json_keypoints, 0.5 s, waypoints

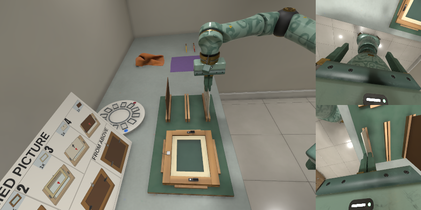R 445 -441 137, -1 0 -100, 100 -1 -1, 1. L 342 67 296, 0 0 -100, 0 -100 0, 110. Base. Camera 543 185 572, 14 -76 -63, -99 -9 -12
{"right": {"points": [445.9, -440.9, 256.9, 434.7, -441.1, 137.0, 455.5, -441.2, 136.9]}, "left": {"points": [342.6, 66.9, 415.7, 342.5, 2.0, 295.6, 342.4, 132.0, 295.7]}, "base": [0.0, 0.0, 0.000]}

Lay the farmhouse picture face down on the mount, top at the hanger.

{"right": {"points": [457.2, -415.0, 306.9, 447.2, -411.2, 186.9, 466.1, -418.7, 186.9]}, "left": {"points": [342.3, 67.2, 415.8, 342.3, 2.2, 295.8, 342.2, 132.2, 295.8]}, "base": [0.0, -0.2, 0.000]}
